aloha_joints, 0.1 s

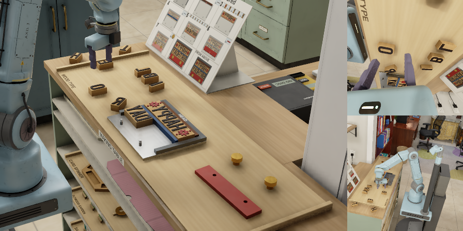R joints -39 15 -12 112 -14 64 73, 427 205 99, 0 -1 -100, 90 43 -1, 60. Torso joints 396. Camera -199 -1320 860, 43 75 -51, 88 -48 3
[-0.682, 0.254, -0.203, 1.953, -0.242, 1.108, 1.272, 0.83, 0.396]

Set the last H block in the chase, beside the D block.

[-0.750, 0.322, -0.148, 1.852, -0.253, 1.141, 1.284, 0.83, 0.396]
